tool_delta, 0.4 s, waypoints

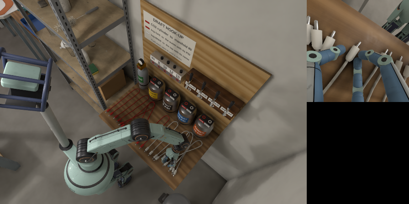R 87 1424 307, -42 84 -34, -70 -6 72, 21, tips 0 -36 146, 9 5 146, -9 4 146. Base. Camera 1444, 0 87 49, 100 0 0

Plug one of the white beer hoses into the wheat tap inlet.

R499500502497500504499t500502500i500500500m500500500 B500500500
